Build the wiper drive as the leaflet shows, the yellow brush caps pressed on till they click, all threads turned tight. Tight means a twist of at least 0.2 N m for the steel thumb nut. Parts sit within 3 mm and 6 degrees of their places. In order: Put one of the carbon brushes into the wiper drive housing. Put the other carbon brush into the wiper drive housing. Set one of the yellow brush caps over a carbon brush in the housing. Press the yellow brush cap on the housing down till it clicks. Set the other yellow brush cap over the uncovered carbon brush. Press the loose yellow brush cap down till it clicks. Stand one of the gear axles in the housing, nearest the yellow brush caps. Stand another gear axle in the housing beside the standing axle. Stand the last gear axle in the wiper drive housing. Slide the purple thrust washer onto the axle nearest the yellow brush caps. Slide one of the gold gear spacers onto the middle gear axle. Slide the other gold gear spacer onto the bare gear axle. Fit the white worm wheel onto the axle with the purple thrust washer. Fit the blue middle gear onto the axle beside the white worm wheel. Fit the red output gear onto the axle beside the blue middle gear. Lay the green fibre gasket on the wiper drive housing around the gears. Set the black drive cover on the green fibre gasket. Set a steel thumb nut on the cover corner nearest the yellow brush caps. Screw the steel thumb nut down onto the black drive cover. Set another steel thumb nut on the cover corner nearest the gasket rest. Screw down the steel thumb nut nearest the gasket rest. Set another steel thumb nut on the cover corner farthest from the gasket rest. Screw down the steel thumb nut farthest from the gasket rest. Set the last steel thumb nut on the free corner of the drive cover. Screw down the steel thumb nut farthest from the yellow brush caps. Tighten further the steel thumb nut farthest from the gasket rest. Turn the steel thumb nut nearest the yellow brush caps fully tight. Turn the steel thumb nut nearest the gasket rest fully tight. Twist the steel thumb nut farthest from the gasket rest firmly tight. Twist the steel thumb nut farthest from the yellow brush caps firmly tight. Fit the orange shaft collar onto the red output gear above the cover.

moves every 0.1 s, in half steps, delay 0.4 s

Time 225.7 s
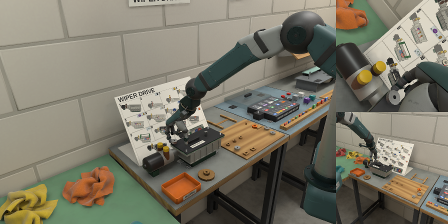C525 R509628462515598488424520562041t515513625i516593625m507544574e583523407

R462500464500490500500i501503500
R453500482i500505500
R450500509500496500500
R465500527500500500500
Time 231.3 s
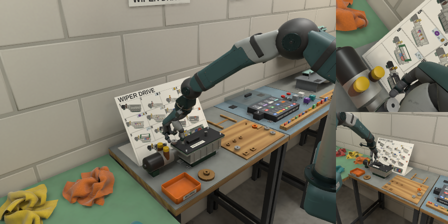C525 R506629463516598487424521561035t515513625i516582625m507544574e581527408

R476502549499504498500i501492500
R484502536i501501500
Ri500504500
hold
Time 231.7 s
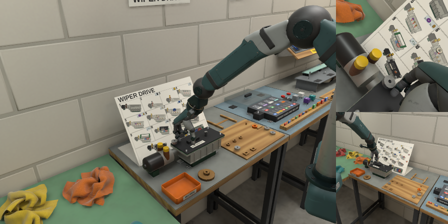C525 R515629464515598486426521564035t515513625i515580625m507544574e586520408

hold
Ri500501500
R500500500
R499500498
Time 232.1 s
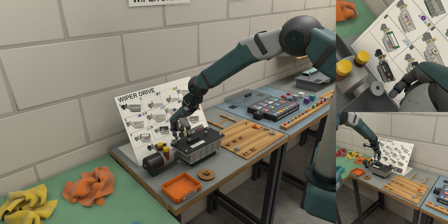C525 R512629470516598485427521565034t515513625i515579625m507544574e584526411

hold
hold
hold
hold
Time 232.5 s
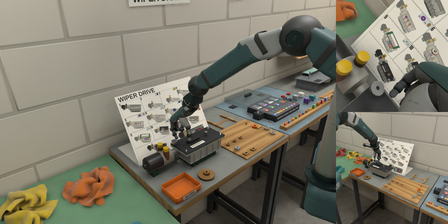C525 R512629470516598486427521565034t515513625i515580625m507544574e584525411

R470498492501496502500
R444496481501490502500
R453498465501490502500
R486500456500492500500
R535498470500500500500
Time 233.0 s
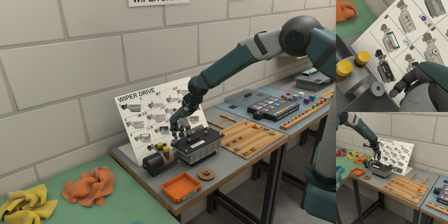C525 R512629470516598486427521565034t515513625i515580625m507544574e584526411

R571498489500506500500
R570500492
R552504490499504498500i499485501
R515504514499504498500i502477502
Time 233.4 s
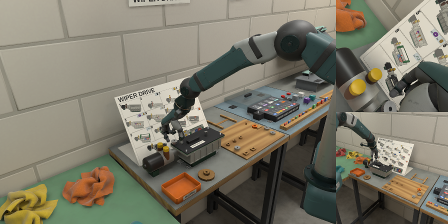C525 R504629464516598487423520561034t515513625i515580625m507544574e580527408

R474500546499504498500i503483500
R443502544499500498500i501497500
R434502511500494500500i500503500
R453498472500490500500i500505500
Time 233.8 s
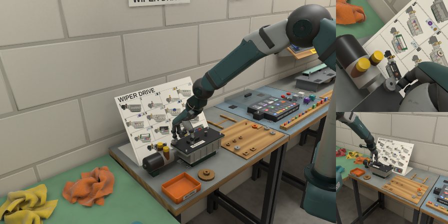C525 R516629462515598487425520563039t515513625i513589625m507544574e586519407

R486498456
R535498470501500502500i500502500
R572500490501506502500
R570500492500506500500
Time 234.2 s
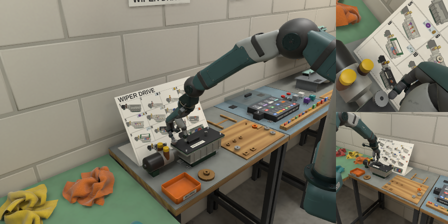C525 R506629468516598486425521563032t515513625i516577625m507544574e581528410

R552504490i498485501
R515504514498504497500i501476502
R474500546499504498500i503481500
R444502542499500498500i501496500
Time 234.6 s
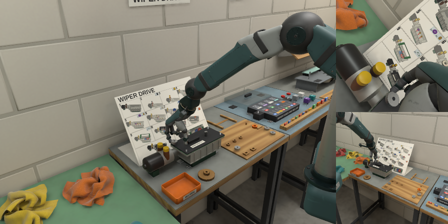C525 R509628462515598488424519562041t515513625i517594625m507544574e583522407

R434502511500494500500i500503500
R453498472500490500500i500506500
R486496456501492502500
R535498470501500502500i500502500
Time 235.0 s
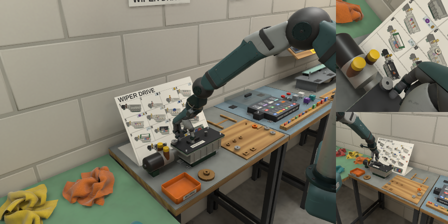C525 R513628466515598487426520565032t515513625i515576625m507544574e585523409

R572500490500506500500
R570500492499506498500
R552504490499504498500i498485501
R515504514499504498500i501477502
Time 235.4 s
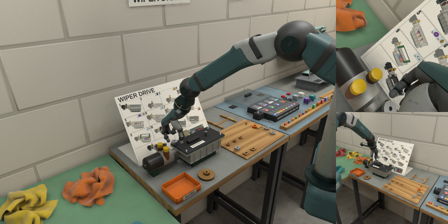C525 R504629464516598487423521561034t515513625i515580625m507544574e580527408

R479500547499504498500i503482500
R475502547499504498500i501497500
Ri500503500
Ri500506500
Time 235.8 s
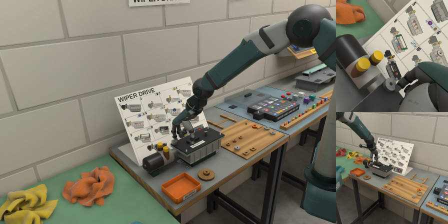C525 R516629462515598487425520563039t515513625i513590625m507544574e586519407

R503498498
R501496502
R504468502
R514436502501504502500t500506500i500495500
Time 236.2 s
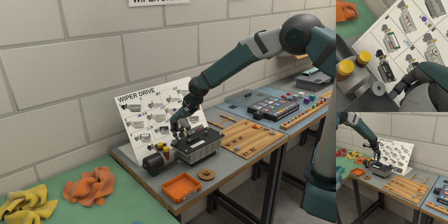C525 R512629469515598486427521565032t515513625i515576625m507544574e584524410

R549442509502514506500
R584470518503524510500i500495500
R605496523503528510500t500504500i500495500
R610510522503530510500t500504500i500496500
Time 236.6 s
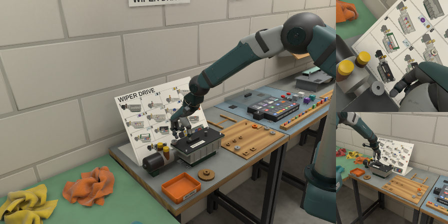C525 R512628469515598486427521565034t515513625i515580625m507544574e585523410

R611516524504530512500t500509499i501491499m500500499
R609518525504530512500t500502500i500498500m500500501
R609518525505530511500t501510498i501490498m500500499
R611520524505530511500t499498500i499503500m500500501
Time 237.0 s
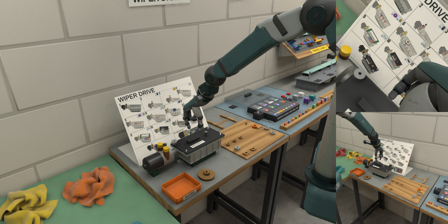C525 R524619472508599486434516574026t515519625i515575625m507544574e595512408

R611524524505530511500
R605530523504528509500i499506501
R586552520505524507500
R565574515503518505500t500499500
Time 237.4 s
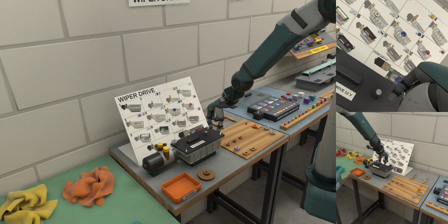C525 R546622476497599488450508586017t516525624i516569625m507544574e605506409

R537584510502510503500
R516576506
R506546501
hold
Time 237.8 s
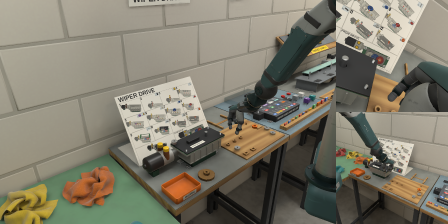C525 R568629481486599494471501596020t515523624i515571625m507544574e612506413

hold
hold
R500500500
hold
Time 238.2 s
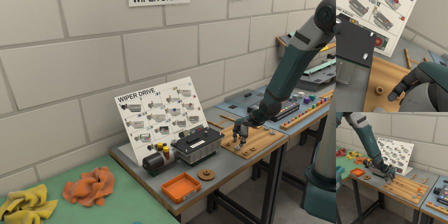C525 R573644482485599496475500597020t515523624i515572625m507544574e610514421

R498506501
R498518501
R498528501t500504500i500496500
R500530500
R500522500t500504500i500496500
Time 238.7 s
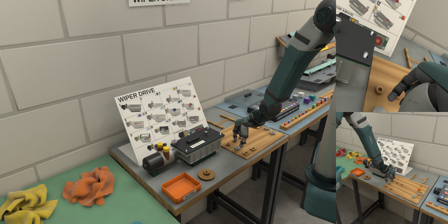C525 R573644482485599496475500597020t515523624i515572625m507544574e610514421

R500510500t500504500i500496500
R500502500i500496500
Rt500499500i500496500
Rt500503499i500496499m500500499
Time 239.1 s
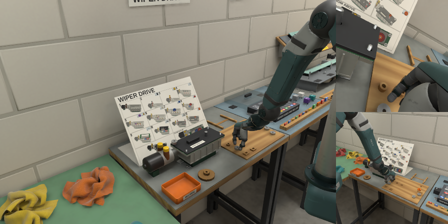C525 R573649483485599496475500597016t515526624i515569625m507544574e608518424

Rt501509498i501492498m500500497
Rt502514497i502489497
R500482500t501513497m500500497
R500450500t501513497i502488497m500500497
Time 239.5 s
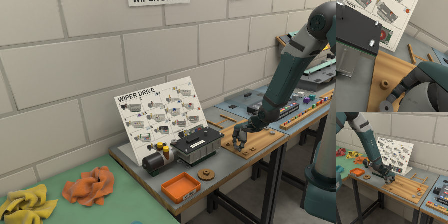C525 R573650483485599496475500597013t515527624i515566626m507544574e608519424

R488422504500498500500t501511497i501489497m500500497
R466412514500494500500t501506498i501493498m500500497
R441420528500492500500t501505499i501495499m500500497
R421438537500490500500i501495499m500500497
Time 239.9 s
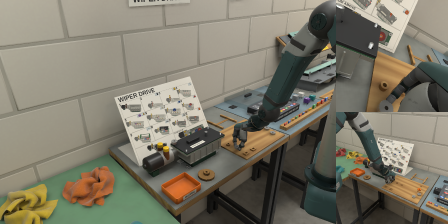C525 R573649483485599496475500597011t515529624i516565625m507544571e608518424

R410452542500488500500m500500497
R404460544500488500500
R415476539500490500500
R432500529
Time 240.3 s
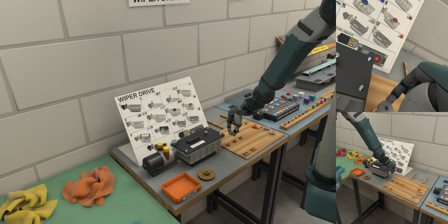C525 R564631487485599496471500596012t515528624i516565625m507544567e610510416

R457512519501496502500t501507498i501493498
R480510507i500494498
Rt501506499
hold
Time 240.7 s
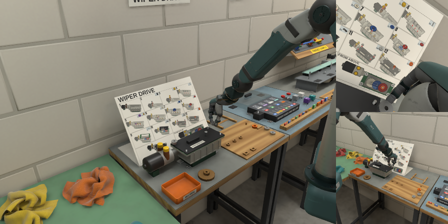C525 R546625495486599494464500593012t515528624i516565626m507544565e604513417

Ri501494499
hold
hold
R503500500
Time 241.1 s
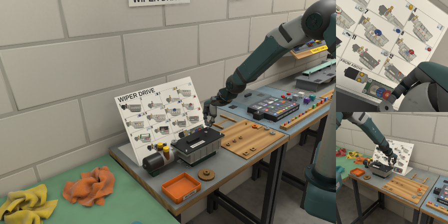C525 R542627497485599494463500593012t515528624i515565625m507544565e601517419

R504502502498502501500
R503506500
R503508500
R502510499
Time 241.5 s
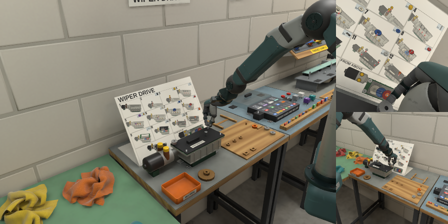C525 R542627497485599494463500593012t515528624i515566625m507544565e601517419

R500510500
R500510500
R500508500
R502506499
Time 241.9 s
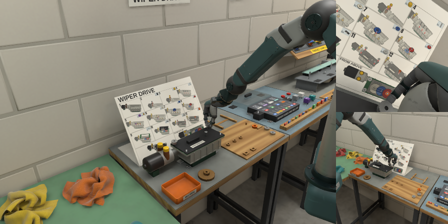C525 R543628497485599494464500593012t515528624i515566625m507544565e601518419

R500500500t500508498i501492498
R500498500m500501499
hold
hold
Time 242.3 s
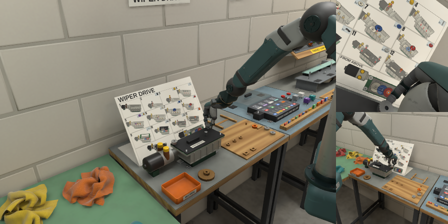C525 R543629497485599494464500593012t515528624i515565625m507544565e601519420

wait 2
Rt500505499i500496499
Rt500501500i500499500
Rt500498500i500502500
Rt500496500i500504500
Rt500492500i500508500m500500502
Rt500486500i500513500m500499505
R502500499t500489500m499500506
Rm499500506
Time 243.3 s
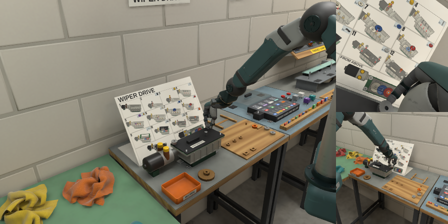C525 R543629497485599494464500593013t515528625i515566626m507545564e601519420

Rm500499505
Rm500499504
R500498500498496497500
R500496497493488487500
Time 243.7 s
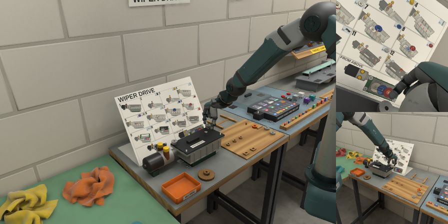C525 R543629497485599494464500593028t515517625i515577626m507544567e601519420

R500492493490482480500m500500501
R500492493489478478500
R500494493489476478500
R500498493490476480500
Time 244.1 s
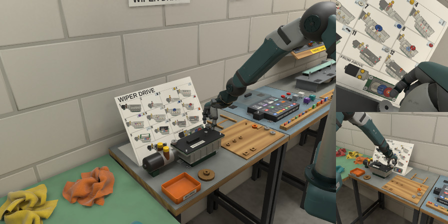C525 R543629497485599494463500593034t515513625i515580625m506543573e601519420

R510500497493482483500
R536502506496496491500
R537504510498504497500
R491502511500500500500
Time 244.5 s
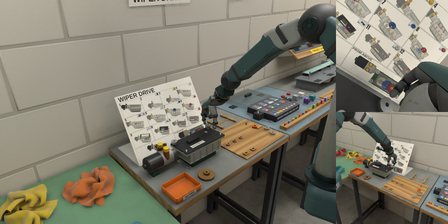C525 R544628495503599486451514586034t515513625i515580625m506543574e600520420

R450500502500494500500
R450500479500492500500
R490500463500494500500
R543498464500502500500
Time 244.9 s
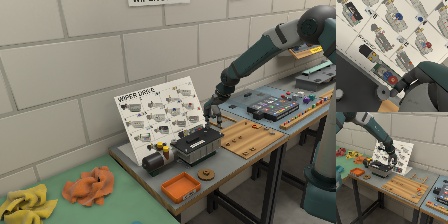C525 R549628496511598482447521582034t515513625i515581625m506543574e601521422

R568500471500508500500
R561504471i499492500
R540504484i499480501
R512502523499504498500i503474502
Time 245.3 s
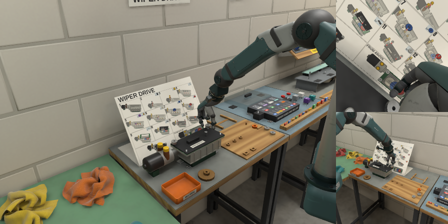C525 R542629493512598483444521580034t515513625i515581625m506543574e598522420

R479500557i503486500
R450504551499498498500i501499500
R437500515500492500500i500505500
R451498476500490500500
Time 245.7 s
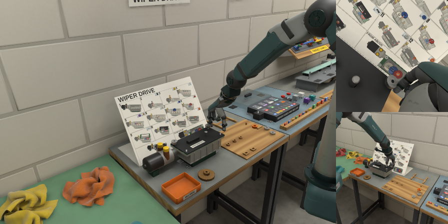C525 R552628489511598483447520582037t515513625i513586625m506543574e602516418

R489498461
R542500465500502500500i500502500
R569498473501508502500i500501500
R562502470
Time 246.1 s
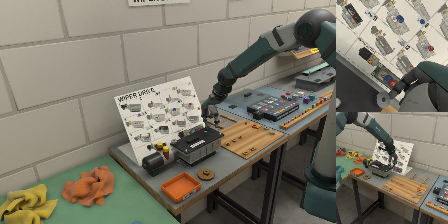C525 R544629497512598482446521581032t515513625i516577625m506543574e598524422

R540504484497504500500i498480501
R512502523496504498500i502474502
R479500557499502498500i502486500
R450504551499496498500i501499500
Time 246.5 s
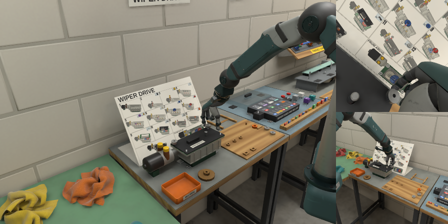C525 R547628490511598484445520581042t515513625i517597624m506543574e600518419

R439502514500492500500i500504500
R453498475501492502500i500505500
R489498461i500503500
R542498465500502500500
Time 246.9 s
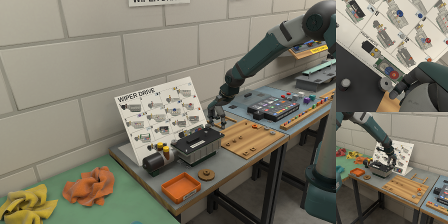C525 R550628494511598482448521583032t515513625i515575625m506543574e601520421

R569498473500506500500
R561502471
R539504482497504500500i499480501
R509502523497504500500i503475502
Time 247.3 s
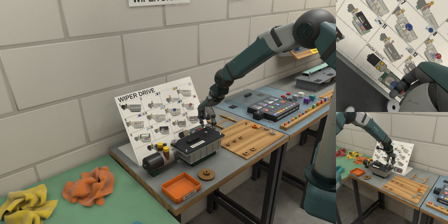C525 R542629492512598483444521580033t515513625i515579625m506543574e598522421

R479500557i502487500
R450504551499496498500i501500500
R442500522500494500500i500505500
R462498502
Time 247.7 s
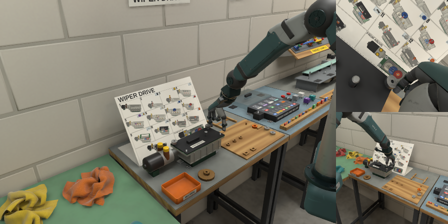C525 R552628489511598483447520582037t515513625i513586625m506543574e602516418

hold
R500500500500498500500
hold
hold
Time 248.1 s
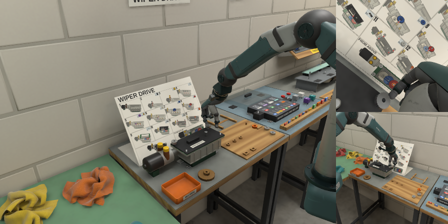C525 R544629497512598482446521581032t515513625i515577625m506543574e598524422

R500500500
R500500500
R496500483500498500500
R492500464500496500500
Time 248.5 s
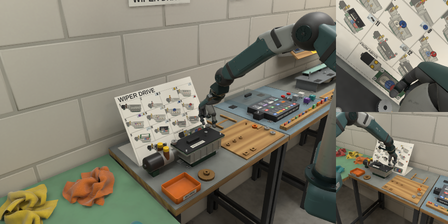C525 R543629497512598483445521581034t515513625i515580625m506543574e598525423

R521498460500500500500
R559498470500506500500
R567500474500508500500
R555504473i498487501
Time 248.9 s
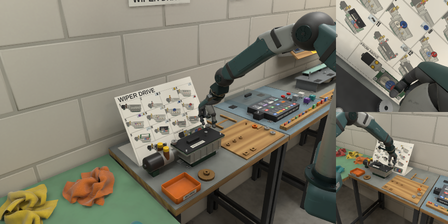C525 R542629496512598483444521580034t515513625i515580625m506543574e598524422

R527504503i500475502
R495500545499504498500i503478501
R463502558499500498500i501495500
R441502535499494498500i500503500
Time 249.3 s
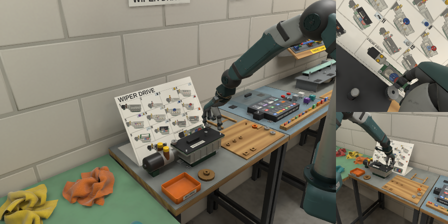C525 R548628490511598484446520582044t515513625i515600623m506543574e601517418

R444498494500490500500i500505500
R466498466501492502500
R515500460501500502500i500502500
R562500470501506502500
